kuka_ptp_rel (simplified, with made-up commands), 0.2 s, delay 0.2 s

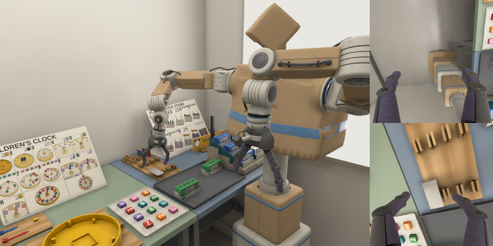R joints 95 72 -118 115 -68 -19 -34, 310 -467 74, 12 -14 -98, -96 25 -15, 90, tips 0 -53 146, 0 53 147. L joints 118 23 -101 106 -83 24 -98, 367 180 273, 0 0 -100, 0 -100 0, 126, tips 0 75 146, 0 -74 147. Torso joints 605. Base. Camera 926 601 636, -58 -76 -29, -79 61 -3

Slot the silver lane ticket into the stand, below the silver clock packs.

R: PTP_REL {A1 -2.75, A2 7.22, A3 -0.09, A4 2.11, A5 9.94, A6 -0.12, A7 2.41}
R: GRIP(90.3)
L: PTP_REL {A1 -0.01, A2 -0.01, A3 -0.02, A4 -0.05, A5 0.00, A6 0.00, A7 -0.04}
